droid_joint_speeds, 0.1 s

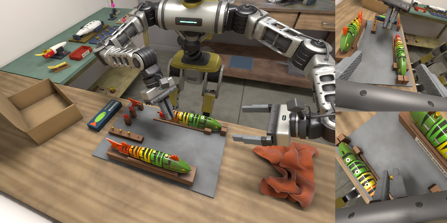R joints 76 17 -69 89 -107 79 4, 503 43 121, 22 42 -88, 90 -44 2, 9. L joints 81 52 -81 53 -28 96 -95, 508 276 165, -12 -92 -38, -99 13 0, 110. Torso joints 395. Base. Camera 899 217 595, -63 -29 -72, -34 94 -7

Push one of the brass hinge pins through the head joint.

[0.08, -0.47, -0.10, -0.09, 0.05, 0.03, -0.06, 1.00, 0.00, 0.00, 0.00, -0.02, 0.00, 0.01, -0.01, 0.00, 0.000, 0.000, 0.000, 0.00]
